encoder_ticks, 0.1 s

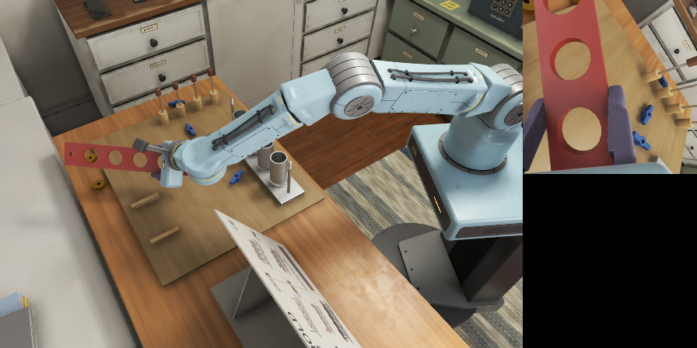R joints -14 67 -11 59 -90 48 -133, 850 -15 980, 64 -63 -43, -15 -65 74, 56. Torso joints 580. Camera 640 693 1703, -4 -64 -76, -100 7 -2
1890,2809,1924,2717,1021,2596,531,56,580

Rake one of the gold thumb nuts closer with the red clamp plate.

1896,2796,1899,2748,972,2538,516,47,580
